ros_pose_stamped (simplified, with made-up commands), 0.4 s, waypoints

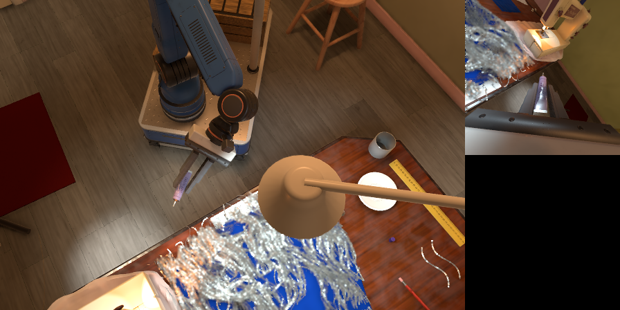R 850 118 145, 66 -44 -61, -15 -87 46, 26. Camera 1161 296 1178, -38 -5 -92, -17 98 1
pose: {position: {x: 0.8499, y: 0.1176, z: 0.1451}, orientation: {x: 0.897, y: 0.017, z: 0.364, w: 0.251}}
gripper: {position: 0.0265}

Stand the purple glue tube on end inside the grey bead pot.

pose: {position: {x: 0.7850, y: 0.1637, z: 0.1593}, orientation: {x: 0.857, y: 0.276, z: 0.328, w: 0.287}}
gripper: {position: 0.0244}
